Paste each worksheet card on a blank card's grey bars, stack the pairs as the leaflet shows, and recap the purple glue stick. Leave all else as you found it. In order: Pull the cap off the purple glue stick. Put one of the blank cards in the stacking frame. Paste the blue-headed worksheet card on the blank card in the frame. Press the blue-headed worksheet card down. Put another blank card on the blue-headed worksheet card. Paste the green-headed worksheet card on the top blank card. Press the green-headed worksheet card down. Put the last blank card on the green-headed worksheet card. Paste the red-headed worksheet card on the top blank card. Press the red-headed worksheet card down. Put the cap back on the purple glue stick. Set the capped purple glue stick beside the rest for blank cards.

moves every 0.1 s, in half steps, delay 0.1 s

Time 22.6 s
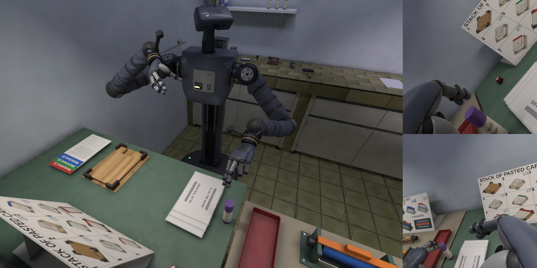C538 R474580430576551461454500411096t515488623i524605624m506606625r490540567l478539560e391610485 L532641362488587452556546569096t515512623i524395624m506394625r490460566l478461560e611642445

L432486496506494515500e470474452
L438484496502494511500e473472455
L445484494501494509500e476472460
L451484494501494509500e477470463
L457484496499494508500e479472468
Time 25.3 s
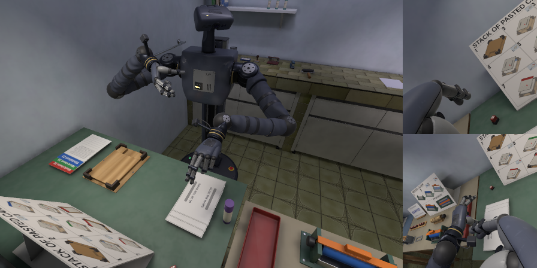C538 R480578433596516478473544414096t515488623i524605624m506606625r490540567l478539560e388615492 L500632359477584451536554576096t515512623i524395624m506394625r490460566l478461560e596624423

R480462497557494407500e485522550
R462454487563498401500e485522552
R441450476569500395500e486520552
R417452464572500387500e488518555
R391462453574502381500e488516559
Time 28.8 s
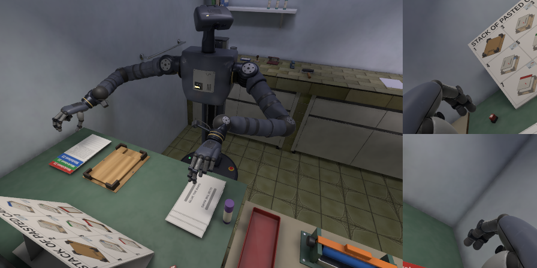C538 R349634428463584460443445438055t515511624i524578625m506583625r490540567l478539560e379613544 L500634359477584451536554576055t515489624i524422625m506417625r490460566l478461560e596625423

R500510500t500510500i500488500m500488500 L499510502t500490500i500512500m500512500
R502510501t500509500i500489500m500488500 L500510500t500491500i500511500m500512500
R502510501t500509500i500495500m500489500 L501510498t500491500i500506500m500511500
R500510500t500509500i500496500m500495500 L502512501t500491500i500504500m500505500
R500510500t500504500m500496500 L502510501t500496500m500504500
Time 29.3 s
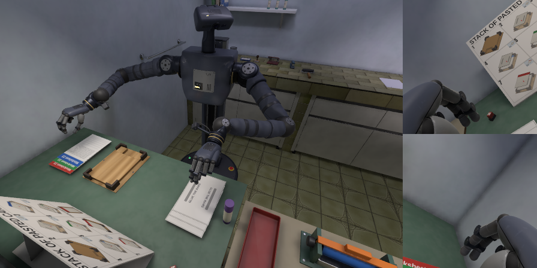C538 R349637428463584460443445438024t515526624i524564625m506565626r490540567l478539560e380614544 L500637359477584451536554576024t515474624i524436626m506435626r490460566l478461560e596626424

R500510500t500504500 L500510500t500496500
R500510500t500504499i500497499m500496499r500500499l501500499 L500510500t500497499i499502499m500504499l501500499
R500510500t500502500i500500499m500499500l501500500 L500510500t500498500i499500500m501501500l501500500
R500508500i500501500 L500508500i500499500
R500506500 L500508500m500499500
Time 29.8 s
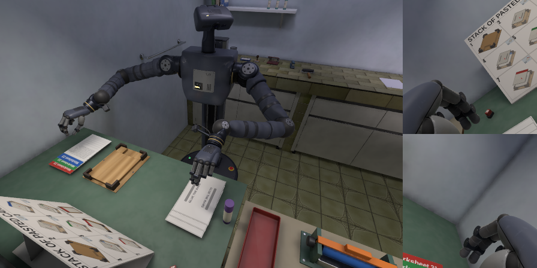C538 R349640428463584460443445438015t515531624i524561625m506562625r490540566l479539559e380616544 L500640359477584451536554576015t515469624i523439625m506438625r490460566l479461560e597628424

R500506500 L500506500
R500506500 L500506500
R499506502 L500506500
R499506502
R500504500 L502504501
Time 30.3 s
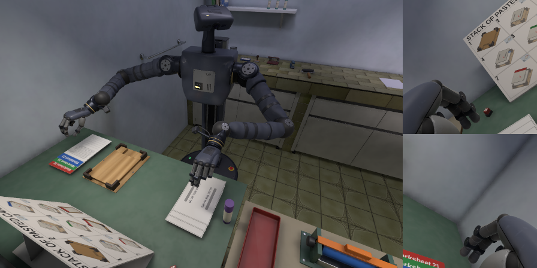C538 R349641428463584460443445438016t515531624i524563625m506562625r490540566l479539560e380617544 L500641359477584451536554576017t515469624i524437625m506438625r490460566l479461560e597629425

hold
R500502500 L500502500
hold
hold
hold
R494508481499502502500 L494508481499498502500
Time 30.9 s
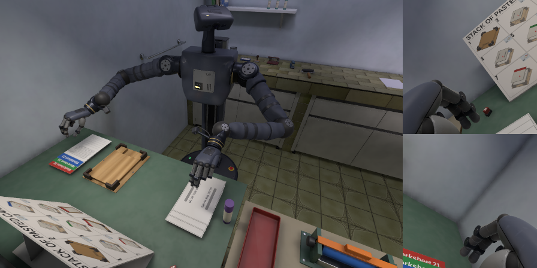C538 R349642428463584460443445438016t515531624i524563625m506562625r490540566l479539560e381617544 L500642359477584451536554576017t515469624i524437625m506438625r490460566l479461560e597629425

R484518461497500503500 L484518461497498503500
R473530436494500504500 L475532437495500503500e463510490
R466538421494500506500 L468538421490500503500e451510488
R464540412494500506500 L464540412490500505500
R465542410493500508500 L464544412490500505500
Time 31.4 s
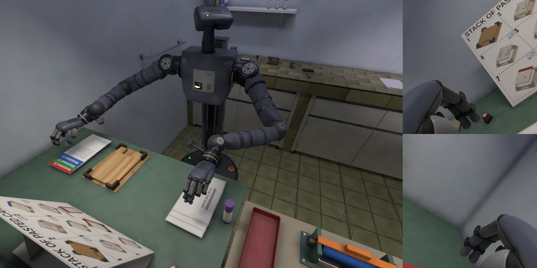C538 R342649414460581457445441441016t515531624i524563625m506562625r490540566l479539560e384629532 L494649344476581446534559574017t515469624i524437625m506438625r490460566l479461560e589631423

R468544415491500508500 L469544418490500503500
R472546427494500506500 L473546430492500504500
R481552456 L482552454
R493556483497500503500 L492556485
R506544515 L508542515497500501500e502528518
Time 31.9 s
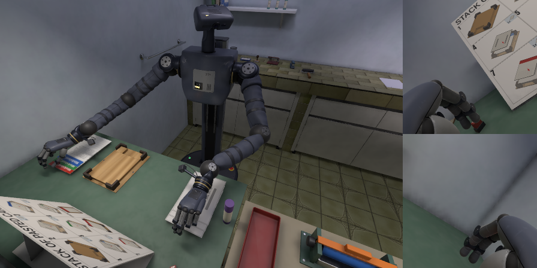C538 R335662395457577454448437443016t515531624i524563625m506562625r490540566l479539560e393639509 L487662326474578443532563570017t515469624i524437625m506438625r490460566l479461560e571636422

R515526537e499516540 L517522537e532526519
R521508551e490508560 L523508550e545522522
R525506557 L525506557e549518523
R525504557t499496501 L525504557t499504501e551516524
R525504557t499495501 L526504555e549514525
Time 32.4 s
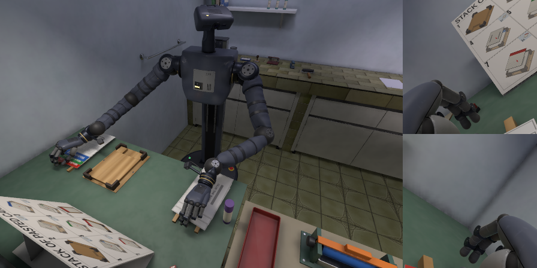C538 R340666406456576452449435444012t516535624i524563625m506562625r490540566l479539560e394644519 L492666337473576441532564570013t515465624i524437625m506438625r490460566l479461560e578642427

R524502555t499494501 L524502553t499506501e545512524
R521500551t499493501 L523500550e539508522
R517498542t499493501 L517498542t500507501e532504517
R514494534t499493501 L516494535e528500512
R513492530t499494501 L513492530t500505501e524498510
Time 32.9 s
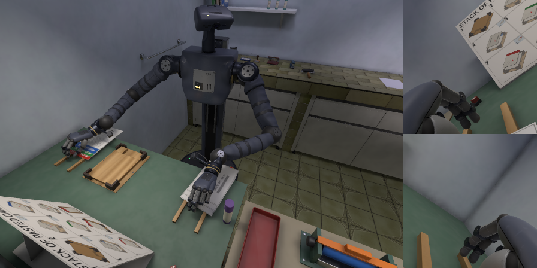C538 R346666419456576452449435444016t515531624i524563625m506562625r490540566l479539560e393643535 L498666350473576441532564570016t515469624i524437625m506438625r490460566l479461560e589645433

R513488525 L511490525t500504501e521498507
R504480508 L503482505e506492496
R494472487t500500501 L496472488t500501500
R492454485t501503500 L494452485t500499500
R498438493t501499500i500505500m500505500 L502438494t500502499i500496500m500495500
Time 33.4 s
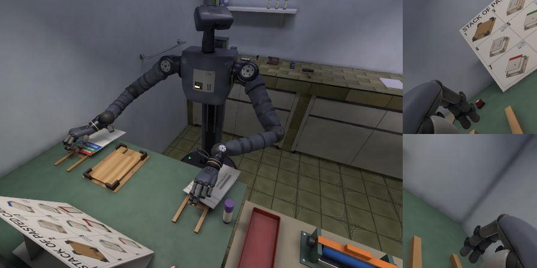C538 R347660421456576453448436444021t514527625i524563625m506562625r490540566l479539560e391640539 L499660352473577442532564570020t515473625i524437625m506438625r490460566l479461560e593643433

R502418501t501490499i500513500m500514500 L536436506503506497500t500510499i500487500m500487500
R507408498501498498500t500487499i500515500m500515500 L570446513506512496500t500513499i500485500m500485500
R525406483503496497500 L593450513508516494500t500510500e602418511
R546416469508494496500 L599450513510518495500e605404521
R566446455513492494500 L599446513510518495500e599400532
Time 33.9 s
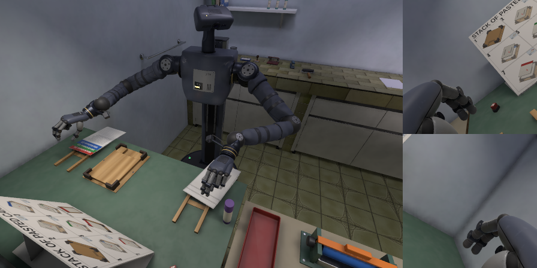C538 R350638419458578453448437442046t515517624i524578625m506577626r490540566l479539560e384629537 L514645354471580448540560569047t515484624i524422625m506423625r490460566l479461560e607630432

R580472445513490492500 L598446516508518494500e588400540
R588490439513490492500 L596448516509518492500
R588496441515490492500 L595450513511518493500
R584498444515490492500e519508420 L589452511510516495500
R580498445513490492500 L583454509508514496500
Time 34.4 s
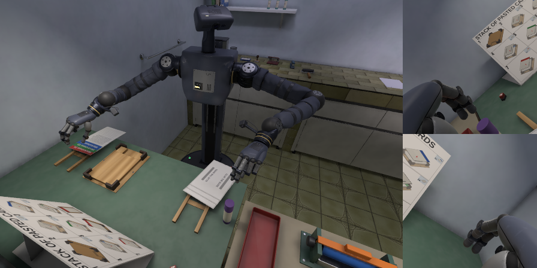C538 R372633404468586461450449430048t515516624i524578625m506578626r490540566l479539560e386631517 L540632358469586460555551566048t515485624i524422625m506422625r490460566l479461560e629604442

R581498443513490492500 L569462509507514498500
R586500440514490490500 L552472507505510497500
R590500440516490491500 L530482506503506497500
R591500438515488492500 L512492502503504499500
R589498437513488492500
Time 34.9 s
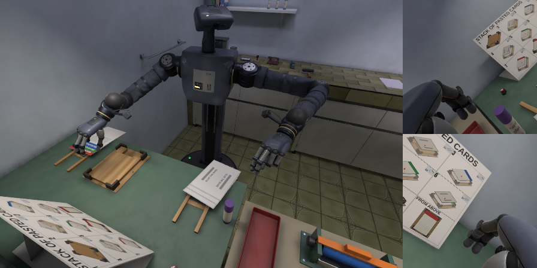C538 R396633388478593471454464419048t515515624i524578625m506578626r490540566l479539560e394632494 L554624361468588466562547563048t515485624i524422625m506422625r490460566l479461560e636596452

R588498439514490490500e548478419
R590498440516490491500
R590498440515490492500
R591498438513488492500
R591498438513488492500
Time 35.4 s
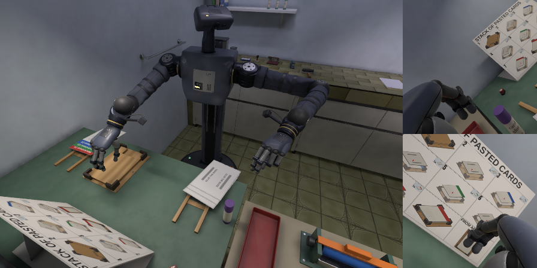C538 R420633372488598483460480411048t515515624i524578625m506578626r490540566l479539560e409626472 L554624360467588467562547563048t515485624i524422625m506422625r490460566l479461560e636596452

R590498440513490492500
R590500440513490492500
R588500441513490492500
R583500442513490492500e584434450
R566508455511492493500e564438467
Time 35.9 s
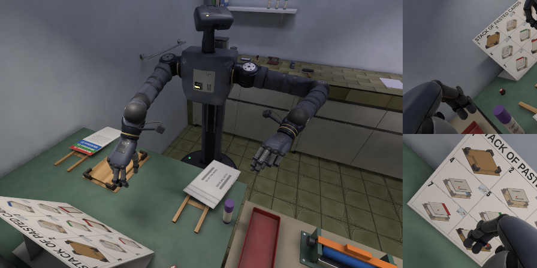C538 R445633355497600496468495405048t515515624i524578625m506578626r490540566l479539560e430615455 L554624360467588467562547563048t515485624i524422625m506422625r490460566l479461560e636596452

R539520473506496496500e537464485
R515522488e512488496
hold
hold
hold
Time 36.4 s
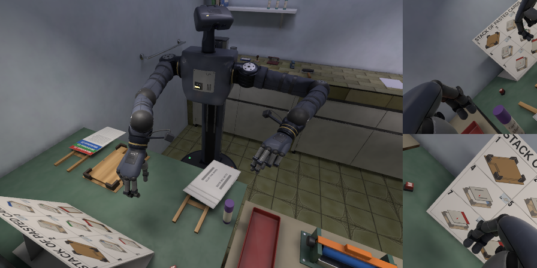C538 R453636350500600500471500404048t515515624i524578625m506578626r490540566l479539560e439606450 L554624360467588467562547563048t515485624i524422625m506422625r490460566l479461560e636596452

hold
B500500505
B500500517
B499500533
R506498500 L506500502 B499500548
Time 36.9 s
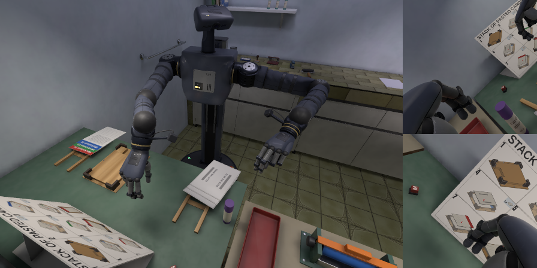C538 R458636348500600500474500403048t515515624i524578625m506578626r490540566l479539560e441606448 L558624362469589466560547565048t515485624i524422625m506422625r490460566l479461560e638596454

R510498501 L509500503 B499500559
B499500567
R502500501500498500500 B499500569
L499498502500498500500 B499500566
B499500560
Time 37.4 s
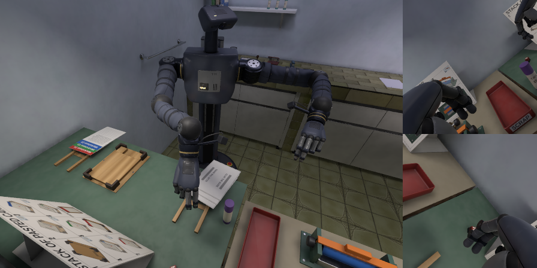C538 R503636340500600500498500400048t515515624i524578625m506578626r490540566l479539560e461606434 L597624377477588459543547577048t515485624i524422625m506422625r490460566l479461560e651596484

B500500550
R496498499 L496500499 B500500536
R494500498 B500500520
L495500496500502500500
R494500500500502500500 L494498498
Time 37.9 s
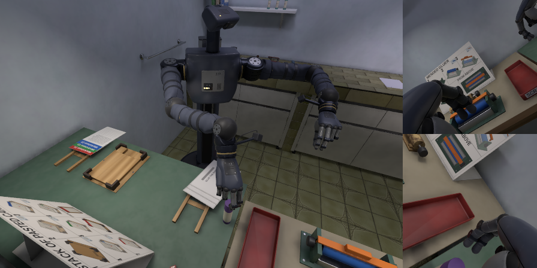C538 R529636341500600500512500401048t515515624i524578625m506578626r490540566l479539560e477606427 L617624390483588456531547583048t515485624i524422625m506422625r490460566l479461560e657596507

hold
hold
R500500500 L502500501
hold
hold
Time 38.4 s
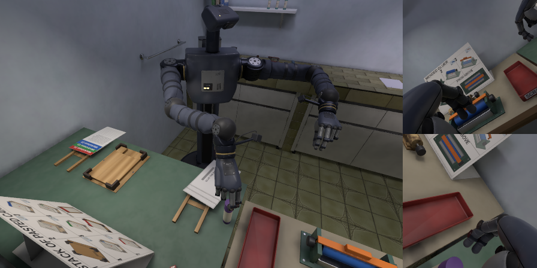C538 R528636340500600500511500401048t515515624i524578625m506578626r490540566l479539560e476606427 L617624390483588456532547582048t515485624i524422625m506422625r490460566l479461560e657596506

hold
R500514500
R502530501e492506499
R503538499e489504501
R499536497e489504501
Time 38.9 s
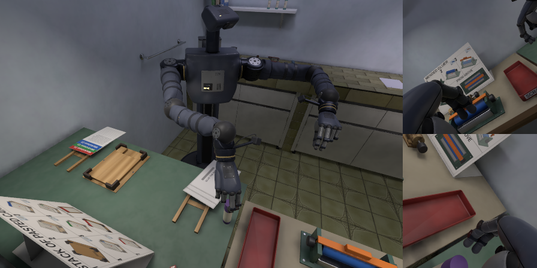C538 R528640340500600500511500401048t515515624i524578625m506578626r490540566l479539560e476607427 L617624390483588456532547582048t515485624i524422625m506422625r490460566l479461560e657596506

R498534499e493510502
R499530502e495512503
R499518502
R500506500
hold
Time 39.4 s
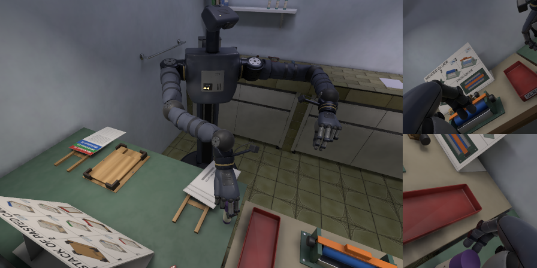C538 R528648340500600500511500401048t515515624i524578625m506578626r490540566l479539560e474609427 L617624390483588456532547582048t515485624i524422625m506422625r490460566l479461560e657596506

Rt500504500i500496500m500495500
Rt500512500i500488500m500488500
Ri500488500m500488500
Rt500510500i500493500m500494500
Rt500502501i500495500m500496500
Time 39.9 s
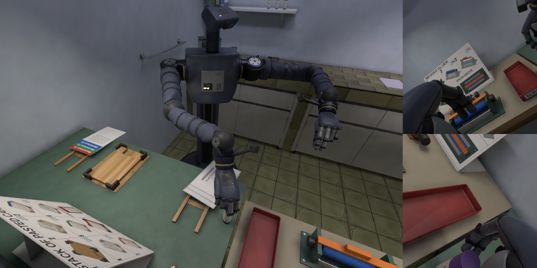C538 R528647340500600500511500401028t515525624i524568626m506567626r490540566l479539560e474608427 L617624390483588456532547582048t515485624i524422625m506422625r490460566l479461560e657596506

Rt501508498i499495499m500494498r500500499l500500499
Rt502520493i498489496m500488495r500500497l500500497
Rt503526490i498488496m500488494
R500496500t502522493i499490497m500490496r500500497
R500476500t502523493i499488497m499488496r500500497l501501498 L496498501504498506500
